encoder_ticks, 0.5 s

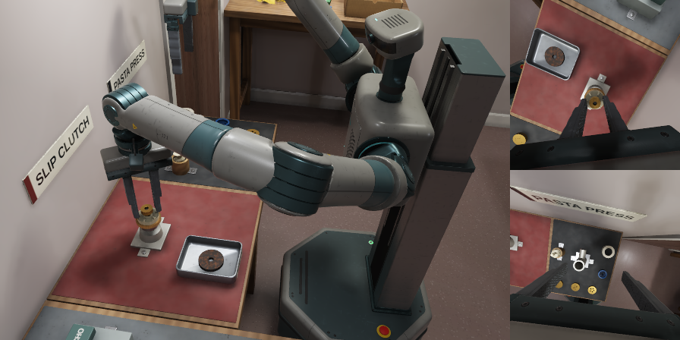R joints 140 5 -121 59 143 -100 44, 613 -38 252, 0 0 -100, 0 -100 0, 128. L joints 139 45 -131 86 123 -90 150, 610 383 94, 0 0 -100, 86 51 -1, 37. Torso joints 448. Base. Camera 330 1034 770, 5 -77 -64, -99 -10 4
3643,2108,671,2714,3681,913,2544,128,3625,2554,556,3028,3442,1026,3750,37,448,0,0,2048

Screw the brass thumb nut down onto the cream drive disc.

3643,2108,671,2713,3681,913,2544,128,3626,2555,556,3031,3439,1028,3753,0,448,0,0,2048
